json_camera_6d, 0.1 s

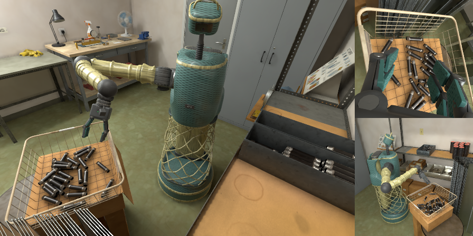R -388 84 819, -28 96 3, -94 -27 -18, 66. Base. Camera 1587, 6 -81 -58
{"arm": {"position": [-0.388, 0.084, 0.819], "rotation": [0.168, 0.076, -0.983, -0.944, -0.273, -0.183], "gripper": 0.066}, "base": [0.000, 0.000, 0.000]}

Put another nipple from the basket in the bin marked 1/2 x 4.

{"arm": {"position": [-0.428, 0.081, 0.856], "rotation": [0.092, 0.098, -0.991, -0.961, -0.252, -0.114], "gripper": 0.066}, "base": [0.000, 0.000, 0.000]}
